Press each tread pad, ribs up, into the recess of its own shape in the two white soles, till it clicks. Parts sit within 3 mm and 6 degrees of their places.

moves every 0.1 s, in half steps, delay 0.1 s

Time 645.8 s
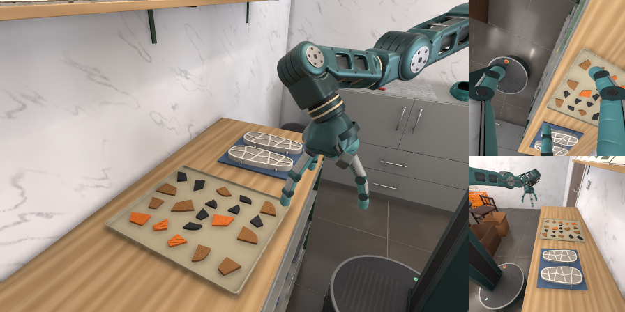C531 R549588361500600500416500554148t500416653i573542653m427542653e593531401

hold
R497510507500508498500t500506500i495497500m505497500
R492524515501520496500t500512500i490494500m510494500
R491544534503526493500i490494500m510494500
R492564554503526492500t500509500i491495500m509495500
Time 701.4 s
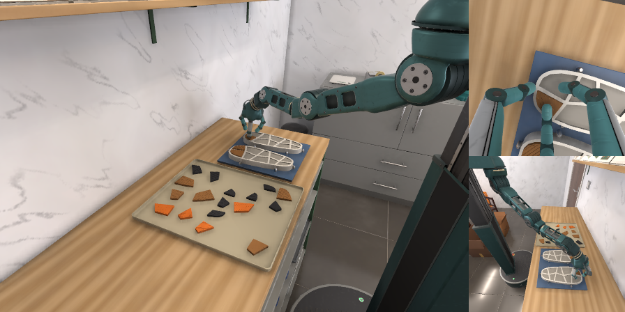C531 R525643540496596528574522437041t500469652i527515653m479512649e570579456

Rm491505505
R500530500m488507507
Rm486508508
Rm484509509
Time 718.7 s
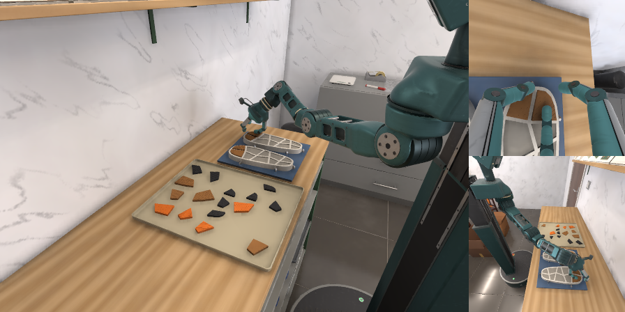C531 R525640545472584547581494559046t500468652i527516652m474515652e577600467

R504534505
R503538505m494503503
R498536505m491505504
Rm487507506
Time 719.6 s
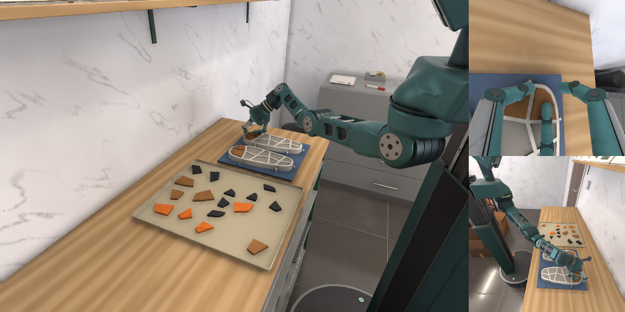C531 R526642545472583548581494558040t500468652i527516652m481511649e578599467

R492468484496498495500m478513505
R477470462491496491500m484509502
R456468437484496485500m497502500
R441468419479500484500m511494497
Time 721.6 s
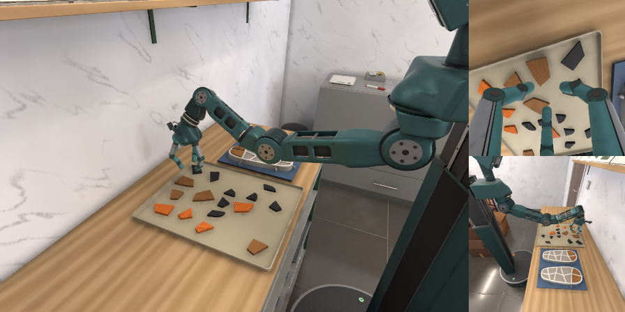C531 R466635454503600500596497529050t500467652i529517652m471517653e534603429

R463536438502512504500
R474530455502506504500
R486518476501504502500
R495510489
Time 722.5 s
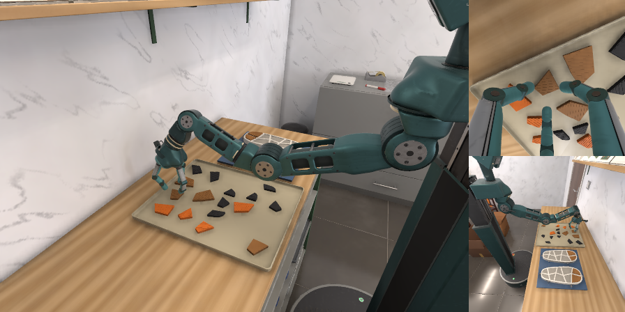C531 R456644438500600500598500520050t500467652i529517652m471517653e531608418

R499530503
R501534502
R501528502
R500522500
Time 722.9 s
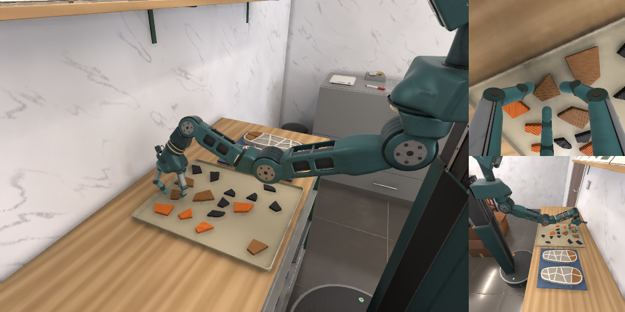C531 R456650438500600500598500520050t500467652i529517652m471517653e532611418

R500518500
hold
R500506500
hold
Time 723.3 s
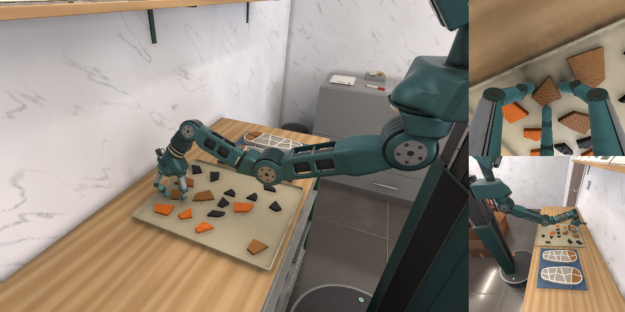C531 R456652438499600500598500520050t500467652i529517652m471517652e533612418

Rt500504500i496498500m504498500
R500506500
Rt500504500
Rt500504500i496498500m504498500
Rt500504500i496498500
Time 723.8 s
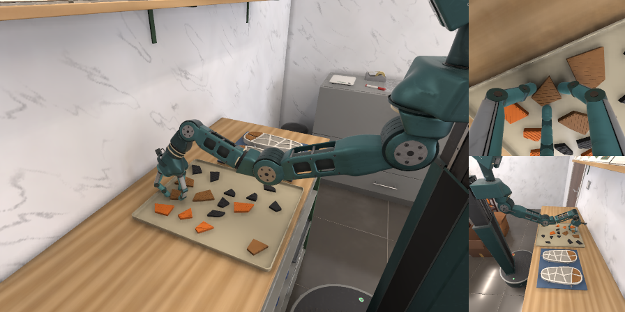C531 R456652438500600500598500520042t500471652i526515652m474515652e533612418

Rt500504500i496498500m503498500
Rt500504500i496498500m503498500
Rt500501499i498499499m502499499
Rt500504498i494496497m506497498
Rt500507497i490494496m510495496
Rm509495497
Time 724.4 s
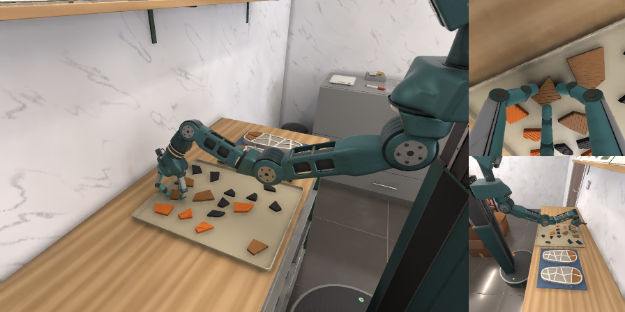C531 R456653438499600501598500520036t500475652i523513652m477513652e533612418

Ri492495497
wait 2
R500486500
R502468504
R513460514499496498500t500506498i494496498m506496498
R529462528496494497500t500505498i495497498m505497498
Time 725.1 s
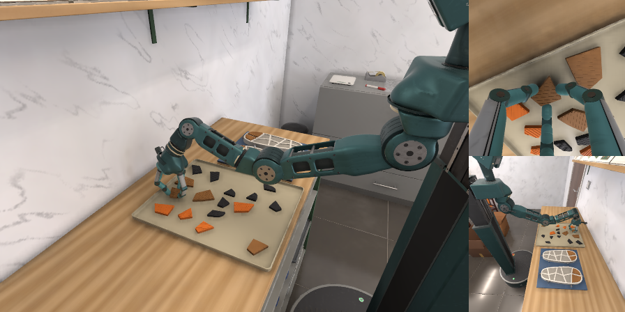C531 R456650438500600500598500520035t500475652i522513652m477513652e532611418

R548454545494490496500
R565446562493488495500
R578448574493492495500m506496498
R585456579493496495500t500506498i493496497m507496497
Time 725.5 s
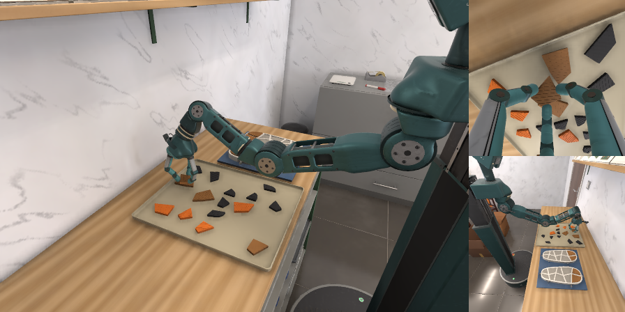C531 R466640447502600497596499527036t500475652i523513652m477513652e535609426

R591468583492504493500i492495497m508495497
R594478584492510493500t500507498m508495497
R594488586491514495500m508495497
R596494585491518495500m508495497
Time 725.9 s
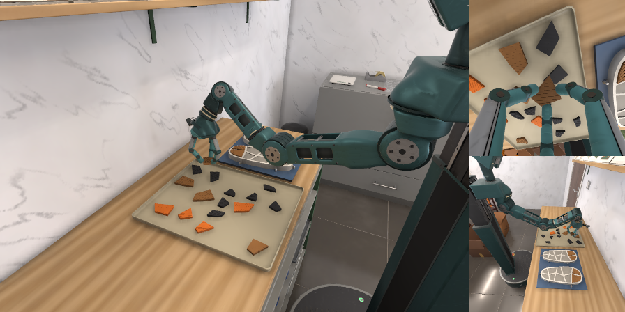C531 R485632465506599492597496525035t500475652i522513652m477513652e543609439

R597500582489524496500t500506498i494496498m506496498
R595508578489526496500t500504498i495497498m505496498
R588520573488528499500m505496498
R580530564487530500500m505496498
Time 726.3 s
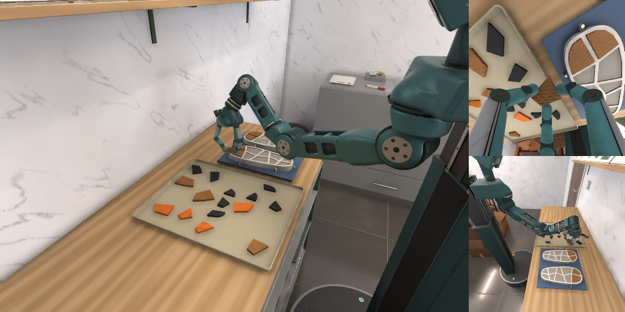C531 R506632483506598483600496509035t500475652i523513652m477513652e555610450

R562532550488526499500m505496498
R542528533493518499500
R523518516497510499500
R510508506499506498500
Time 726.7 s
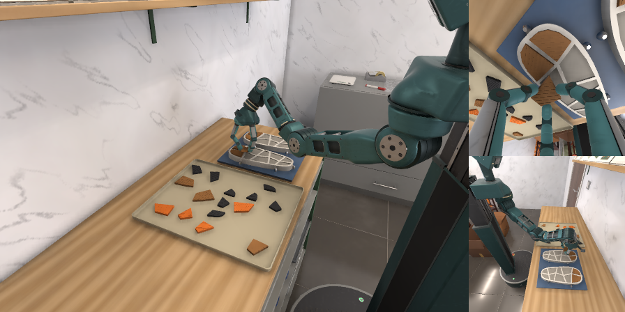C531 R520638493502597474599496491036t500474652i523513652m477513652e566613456

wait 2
R500500500i495496498m505496498
Ri495496498m505496498
Rt500504499i496497498m504496498
R500508500499498498500t500503499i498498499m502497499
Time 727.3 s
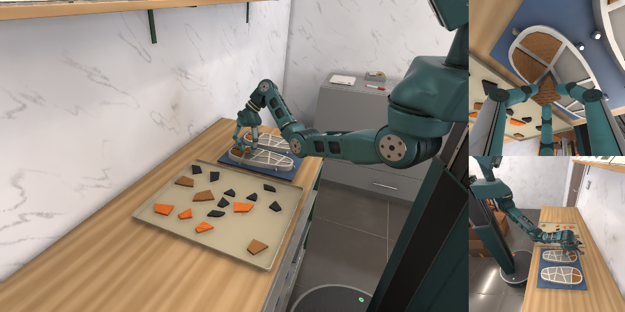C531 R521640494502596474599495488036t500474652i523513652m477513652e567613456

R500516500i498498499m502497499
R500516500t500502499i498498499m502497499
R500512500t500502500i499498500m501498500
R499506503t500501500i499499500m501498500
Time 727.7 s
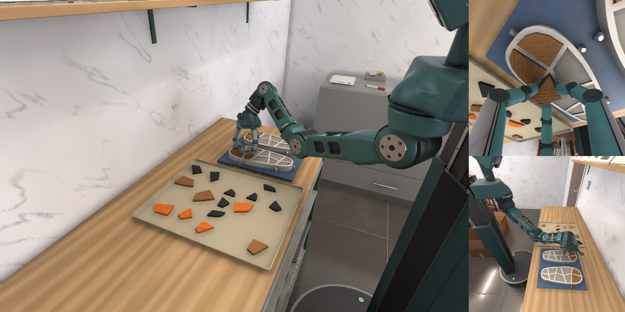C531 R521642494503596473599494489036t500474652i523513652m477514652e567614456

R498502505i500499500m500499500
Ri500499500m501499500
Rt500501500i500499500m500499500
R500500500
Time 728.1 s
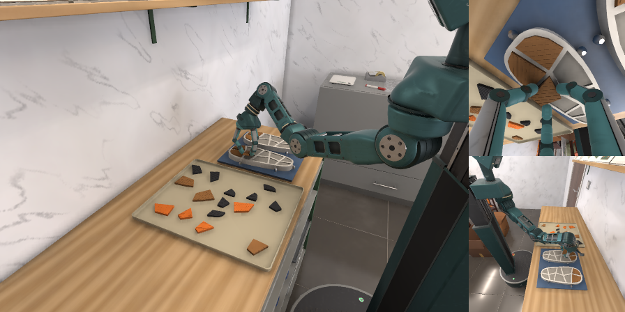C531 R521643495503596473599494489038t500474652i523514652m476514652e567613456

Rt500499500i501500500m500500499
Rt500498500i501501500m499501500
Rt500497500i502501500m498501500
Rt500497500i503502500m497501500
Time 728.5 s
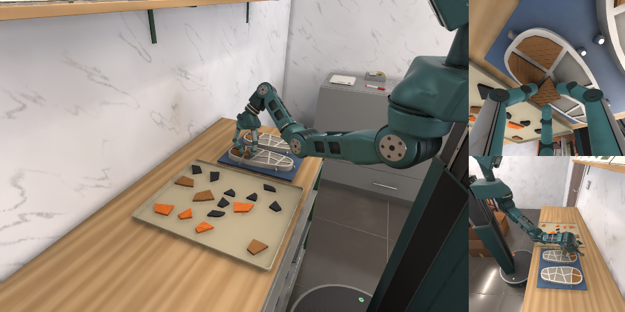C531 R521643495503596473599494489039t500473652i524514653m475514652e567613456

Rt500497500
Rt500497500
hold
Rt500498500
hold
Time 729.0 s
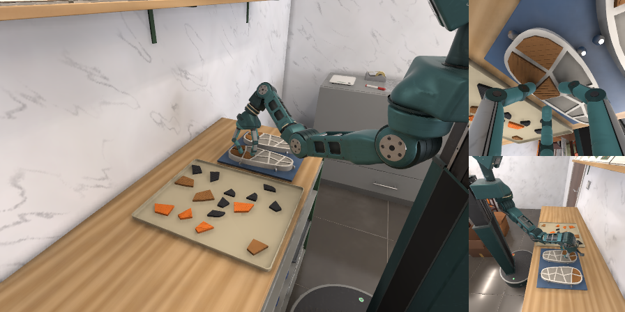C531 R521643495503596473599494489046t500469652i527516653m473516652e567613456

hold
R500490500
R498482496
R491484486503500507500
R485494474506502513500
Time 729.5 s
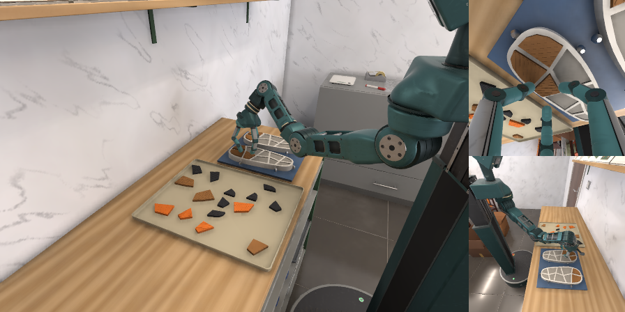C531 R520641495502596474599495489047t500468652i527516653m473516652e566613456

R483500468508502516500
R483502468508500516500
R490506480
R497512495499500503500
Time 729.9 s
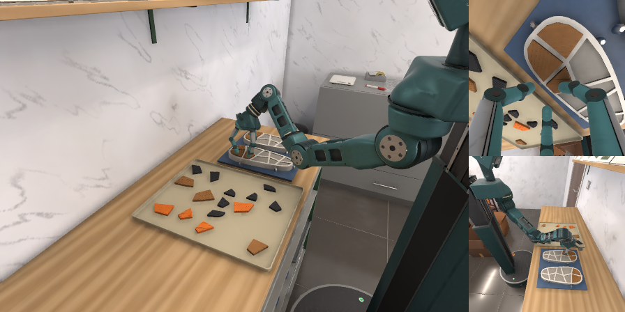C531 R517641488491597480599507488047t500468652i527516653m473516652e568621452

R501522502
R504530505
R504536503
R502538499497500499500i505503503
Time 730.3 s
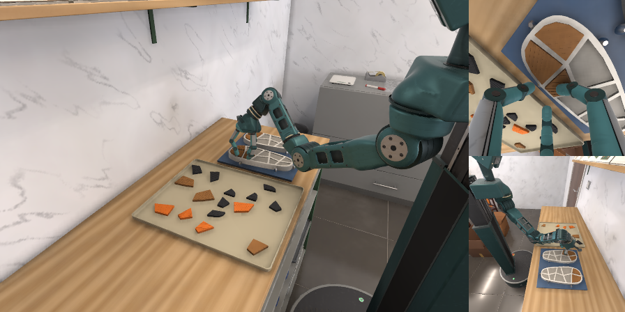C531 R517643489490598480599508488042t500468652i522513649m473516652e568623451

Ri509505505
R497528493i512507507
Ri514508509
Ri516509509
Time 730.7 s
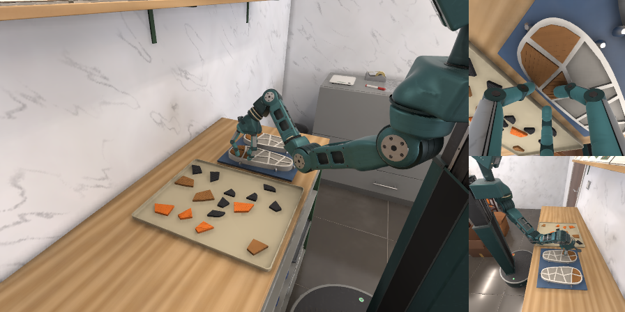C531 R518644490490598482599508488040t500468652i519511646m473516652e569624450

Ri518510510
R497530493i520511510
R497534493i521512510
Ri523513510
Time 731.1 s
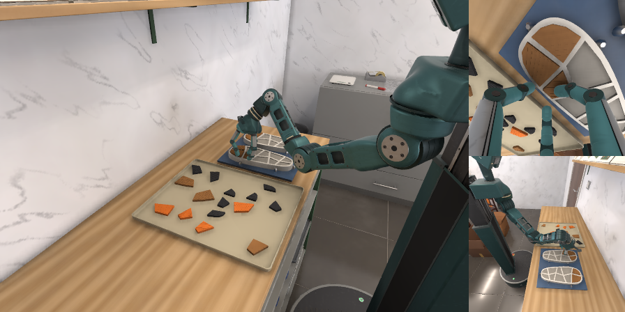C531 R518644490489598482599508488041t500468652i520511648m473516652e569624450

Ri524514510
hold
Ri525515509
R497532495i526515508
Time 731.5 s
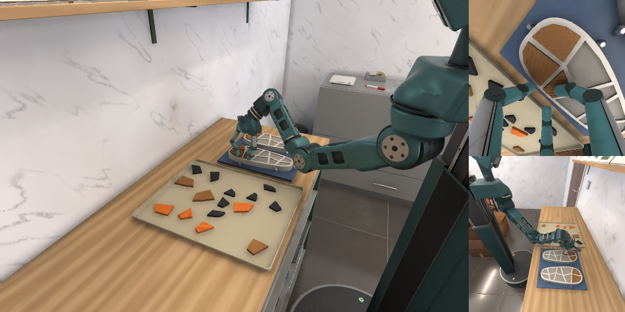C531 R518644490489598482599509488041t500468652i520512649m473516652e569624450

R499504498i527516508
R497476499t500497500i530517507m498501500
R487468495498492496500t500492500i534520502m493504500
R471468485506482495500t500490500i527516497m491505500
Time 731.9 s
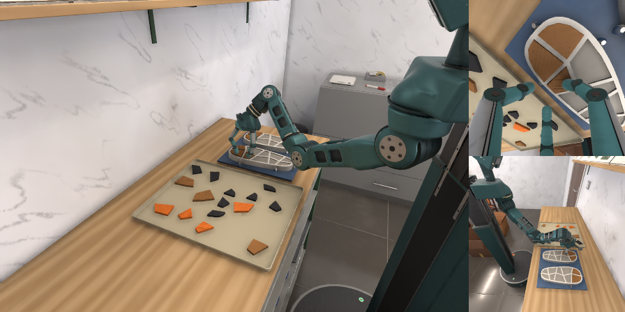C531 R517640489491598480599507489059t500467652i541524657m472516652e568622451

R445468469513470494500t500493500i498499497
R425472454516462492500i485491498
R410480446516456492500i481489498
R405490441513456496500
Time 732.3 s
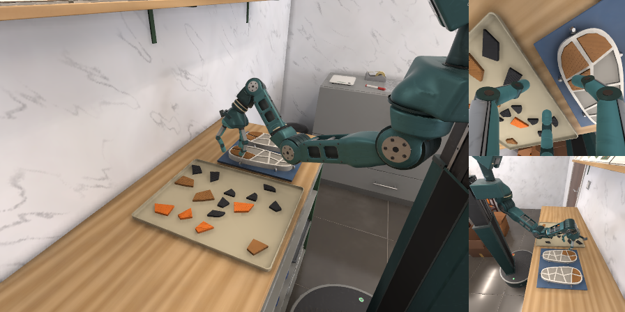C531 R504634482500599489599502513073t500459652i544526654m464521652e558615449

R404498439511458499500
R406504439508462503500i498499500
R408512438507468505500
R411520439507476505500
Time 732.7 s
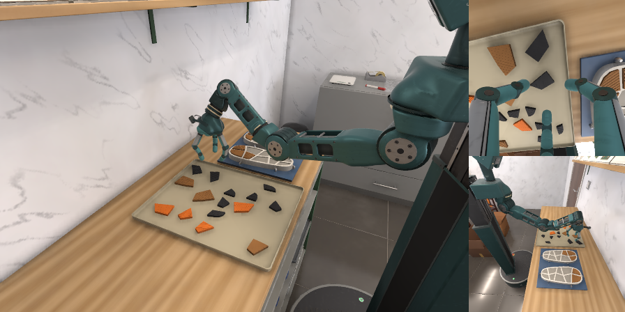C531 R483634469503600497591499542067t500458652i537521652m464521652e544606442

R419532446504486505500
R431538453
R450536464502502504500
R466526474
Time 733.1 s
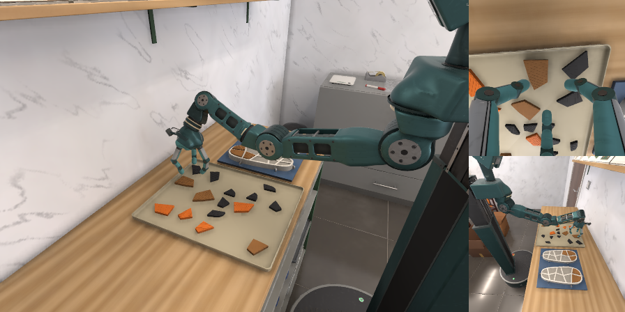C531 R467641458501600500586499551067t500458652i536521652m464521652e536601434

R481516485
R490506494
hold
hold
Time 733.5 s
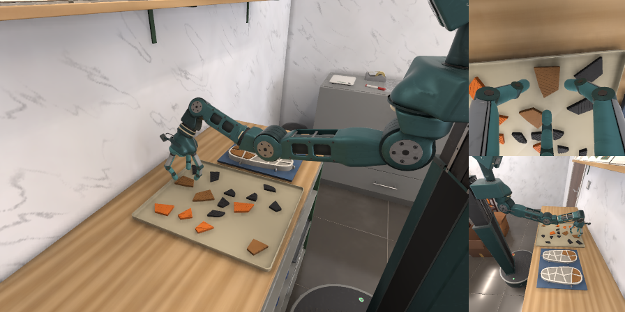C531 R463644455500600500587500550067t500458652i536521652m464521652e534600431

hold
R501518502500502500500
R500536504
R499538503
R498530501
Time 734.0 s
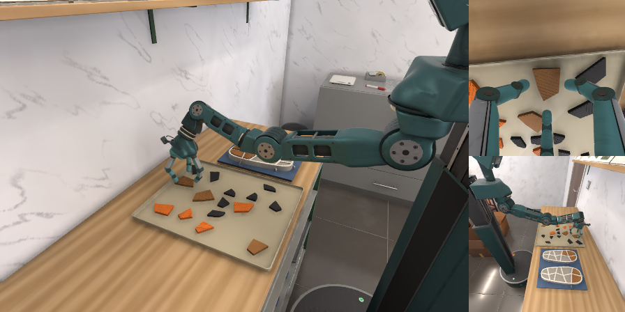C531 R463648455500600500587500549067t500458652i536521652m464521652e534601431

R500524500
R500518500
R500508500
R500508500
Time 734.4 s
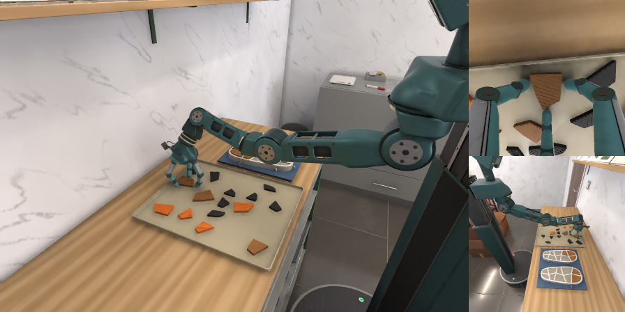C531 R463652455500600500587500549067t500458652i536521652m463521652e535602431

R500508500498500501500
Rt500502500i498499500m502499500
Rt500505500i496498500m504498500
R500508500500500500500
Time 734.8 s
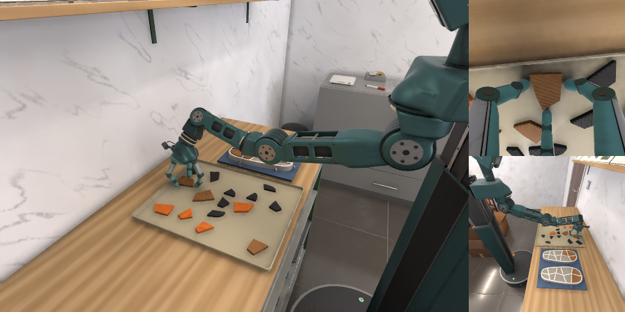C531 R463652455499600500587500549067t500459652i536521652m463521652e535603431

Rt500505500
Rt500505500i496498500m504498500
Rt500505500i496498500
Rt500505500
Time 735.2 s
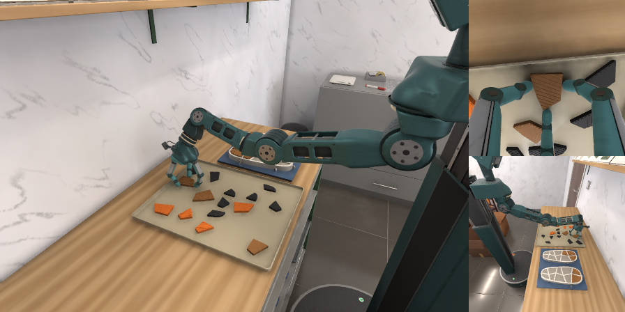C531 R463652455500600500587500549060t500465652i534519652m465520652e535603431

Rt500499500i501500500m504498500
Rt500502499i497498499m502499500
Rt500506498i493496498m507496499
Rt500509497i489494497m509495498
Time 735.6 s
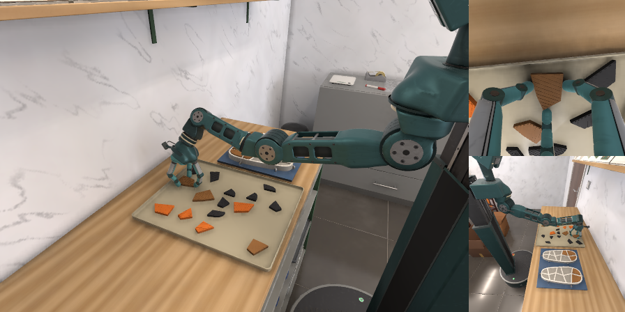C531 R463652455499600500587500549057t500466652i533519652m467519652e535603431

Rt500508498i490494498
hold
hold
R500488500
R501474502
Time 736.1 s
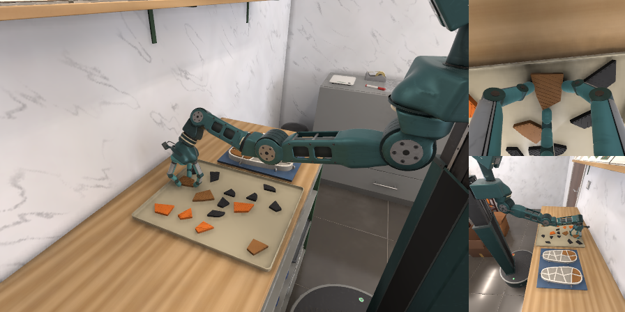C531 R463653455500600500587500549054t500468652i532518652m468518652e535603431

R501476502
R502488499
hold
hold
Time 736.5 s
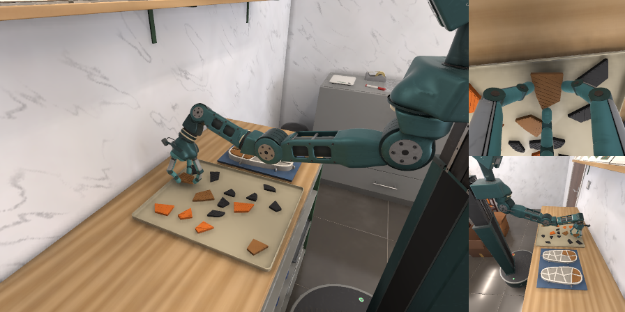C531 R463649456499600500587500549053t500467652i531518652m469518651e535603431

hold
R500494500e500490500
R500484500t500508498i492494498m506496499e500480500
R500474500i492494498m506496499e500472500
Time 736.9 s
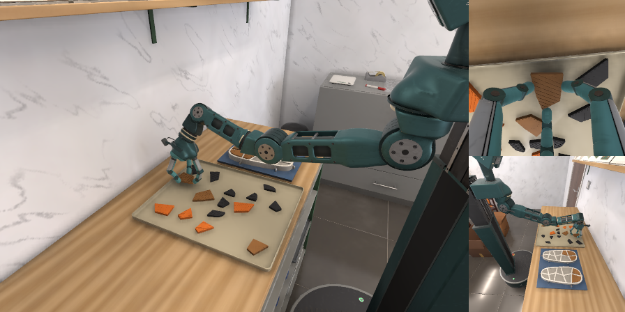C531 R463648456500600500587500549053t500467652i531518652m469518651e535602431

R500466500i492493498m506496499e500466500
R500456500i492493497m506496498e500458500
R500448500i492493497m506496498e500454500
R500448500i492493497m506496498e500454500
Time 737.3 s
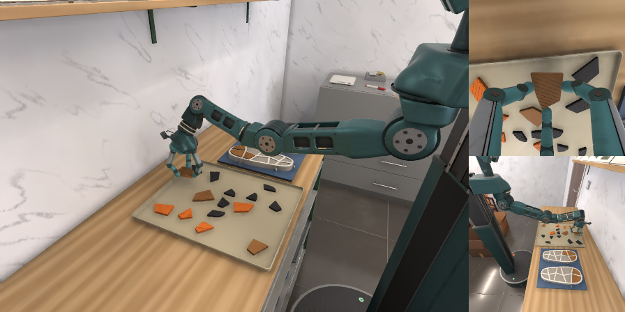C531 R463641456499600500587500549053t500467652i531518652m469518652e535594431

R500456500i492493497m505496498e500458500
R500460500i493493497m505496498e500460500
R500462500i493493497m505496498e500462500
R500462500i493493498m505496499e500462500
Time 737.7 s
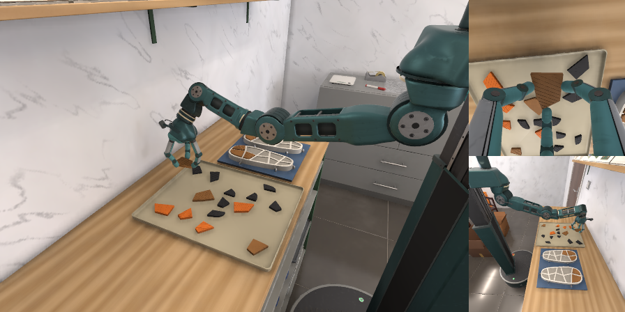C531 R463631456499600500587500549053t500467652i531518652m469518652e535585431

R502464499i493492498m505496499e500462500
R502458499i493492498m505496499e500458500
R500454500i493492497m505496498e500456500
R500458500i493492497m505496498e500458500
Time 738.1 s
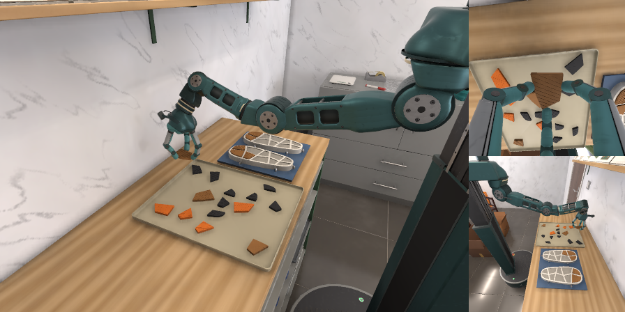C531 R463622456500600500587500549053t500467652i531518652m469518652e535576431

R500460500i493492497m505496498e500458500
R500456500i493492498m505496499e500456500
R500456500i493492498m505496499e500456500
R500456500i493492498m505496499e500458500
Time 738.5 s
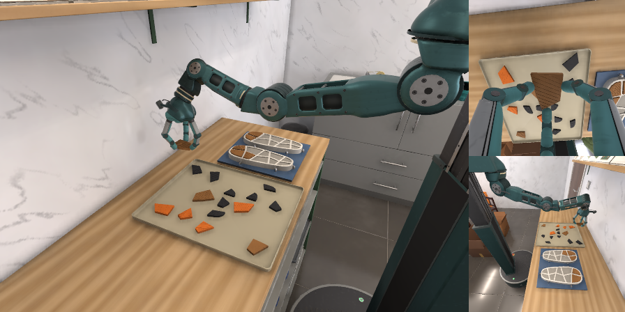C531 R463612456499600500587500549053t500467652i531518652m469518652e535567431

R500462500t500509497i493492497m505496498e500462500
R500462500i493492497m505496498e500462500
R500462500i493492497m504496498e500462500
R500462500i493491498m504496499e500462500
